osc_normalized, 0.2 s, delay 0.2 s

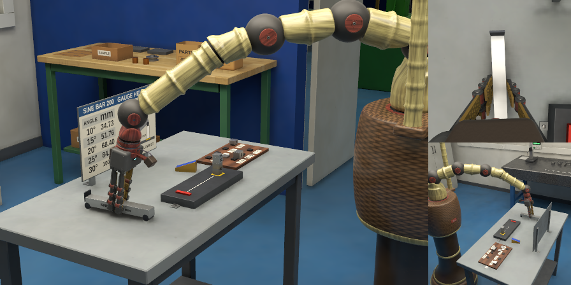R 675 573 33, 21 4 -98, 20 -98 0, 30. Camera -654 1822 777, 59 -75 -30, -79 -62 0

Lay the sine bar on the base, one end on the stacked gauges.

[-0.048, -0.183, 0.095, -0.064, 0.023, 0.224, 0.73]
